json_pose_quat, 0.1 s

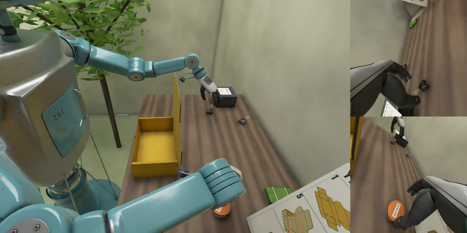R 655 -228 82, 0 0 -100, 70 72 0, 78, tips 15 0 124, 21 93 126, 4 93 125. L 709 283 78, 18 18 -97, -72 70 0, 50, tips 15 -14 124, 21 -79 125, 4 -80 125. Base. Camera 507 -490 562, 2 80 -60, 100 -2 1
{"right": {"position": [0.655, -0.228, 0.082], "rotation": [0.001, -0.376, -0.927, -0.002], "gripper": 0.078, "thumb": [0.015, 0.000, 0.124], "index": [0.021, 0.093, 0.126], "middle": [0.004, 0.093, 0.125]}, "left": {"position": [0.709, 0.283, 0.078], "rotation": [0.117, -0.387, 0.913, 0.050], "gripper": 0.050, "thumb": [0.015, -0.014, 0.124], "index": [0.021, -0.079, 0.125], "middle": [0.004, -0.080, 0.125]}, "base": [0.000, 0.000, 0.000]}

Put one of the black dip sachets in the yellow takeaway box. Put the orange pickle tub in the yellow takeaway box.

{"right": {"position": [0.654, -0.230, 0.062], "gripper": 0.079, "index": [0.021, 0.094, 0.126]}, "left": {"position": [0.712, 0.280, 0.059], "rotation": [0.118, -0.383, 0.915, 0.049], "gripper": 0.051}}
